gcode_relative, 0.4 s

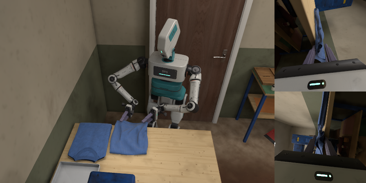R 540 -253 16, 100 -5 0, 0 0 -100, 38. L 489 -76 16, 93 -37 0, 0 0 100, 39. Base. Camera 1670 354 1387, -72 -29 -63, -35 93 -3

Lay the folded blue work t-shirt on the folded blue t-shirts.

T1 G91 G1 X0.0 Y0.0 Z2.4 A0.0 B0.0 C0.0 S39.0
T2 G91 G1 X0.1 Y0.1 Z2.4
